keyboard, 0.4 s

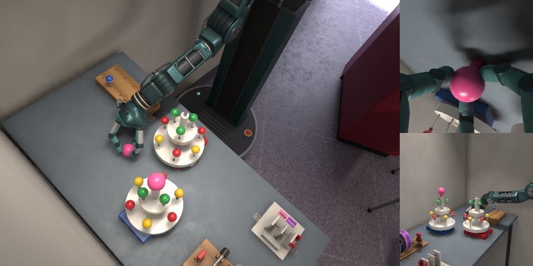R -94 874 395, -11 79 -61, 99 16 3, 34, tips 0 -25 152, 23 13 152, -21 12 151. Camera 913, 14 87 47, 99 -15 0

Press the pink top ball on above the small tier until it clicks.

> r12 x16 thumb 0 10 -9 index -11 -7 -14 middle 11 -6 -13
